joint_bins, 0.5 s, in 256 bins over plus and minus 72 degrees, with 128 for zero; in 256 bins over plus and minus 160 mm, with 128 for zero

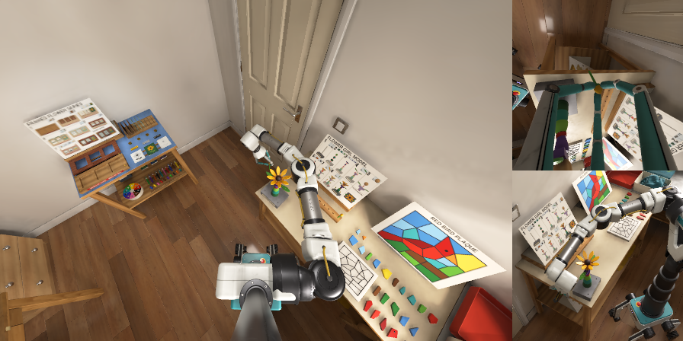R joints 89 4 -105 45 -103 92 -65, 674 -79 158, 6 -44 -90, 29 -85 44, 12, tips 0 -12 199, 11 6 199, -12 7 199. Torso joints 416. Base. Camera 54 -3 1154, 49 1 -87, 2 -100 0

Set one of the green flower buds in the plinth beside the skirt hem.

130 129 130 162 132 135 158 0 128 128 128 127 129 127 129 129 127 128 128 128 128
